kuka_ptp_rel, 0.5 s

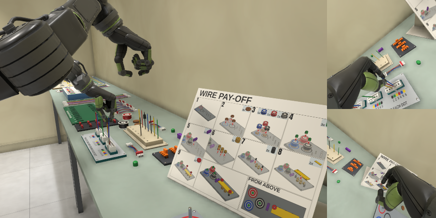R joints 113 47 -80 103 -100 92 -125, 503 -194 327, 0 0 -100, 100 0 0, 7, tips 17 31 107, 18 62 108, 7 44 74, -10 40 66, -21 39 60. L joints 110 37 -109 118 59 -70 88, 492 100 144, 5 -2 -100, -100 2 -5, 0, tips 15 -39 124, 16 -54 126, 7 -44 71, -9 -40 63, -22 -39 57. Torso joints 356. Base. Camera 240 -896 424, 42 87 -24, 89 -45 -5

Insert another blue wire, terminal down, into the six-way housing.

R: GRIP(7.4)
L: PTP_REL {A1 0.02, A2 0.03, A3 -0.01, A4 0.39, A5 -0.12, A6 -0.18, A7 0.33}
